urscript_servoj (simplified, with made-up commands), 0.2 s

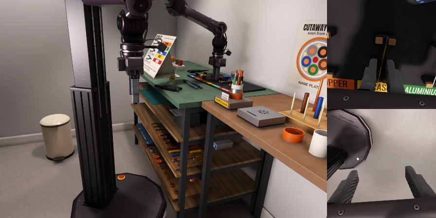R joints 59 84 -105 134 -56 -32 102, 223 -285 981, 0 0 -100, 49 -87 0, 75. L joints 33 56 -48 54 -66 -17 112, 441 505 887, 0 0 -100, 63 -77 0, 14. Torso joints 931. Base. Camera 485 -910 1187, -24 91 -35, 97 26 2
right: servoj([1.0383, 1.4603, -1.8364, 2.3372, -0.9752, -0.5653, 1.7719])
right: rq_move(82)
left: servoj([0.5782, 0.9752, -0.8362, 0.9438, -1.1462, -0.2983, 1.9621])
left: rq_move(223)
set_torso([0.931])
set_base([0.000, 0.000, 0.0000])

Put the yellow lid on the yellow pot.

right: servoj([1.0379, 1.4606, -1.8368, 2.3371, -0.9742, -0.5657, 1.7711])
left: servoj([0.5781, 0.9935, -0.8254, 0.9768, -1.1677, -0.3023, 1.9823])
set_base([0.000, 0.000, -0.0002])
